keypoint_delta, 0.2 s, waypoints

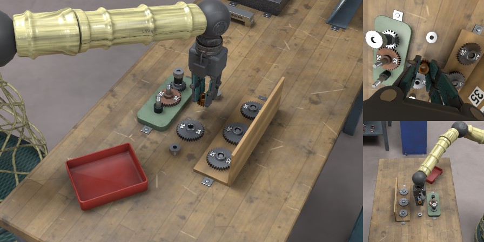R 81 971 1037, -1 100 0, 88 1 -48, 23. Base. Camera 1042, 2 72 69, 100 -2 0

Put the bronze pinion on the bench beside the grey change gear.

R500534500521501488482500509 B500500500
